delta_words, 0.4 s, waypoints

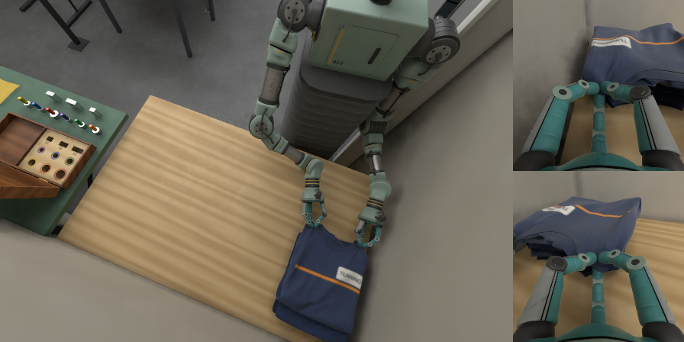R 267 952 103, -2 19 -98, -86 49 11, 7, tips 0 -12 144, 10 3 143, -11 5 145. L 462 955 27, -35 21 -91, -84 -49 21, 3, tips 0 12 144, 7 -3 143, -9 -4 144. Base. Camera 1822, 4 94 33, 100 -4 0

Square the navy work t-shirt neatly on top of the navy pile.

R right 6 up 1 away 15 close 7t500505497i492498496m511494494 L right 6 up 1 away 15 tipaway 0 close 3t500494497i493503496m508504496 B500500500
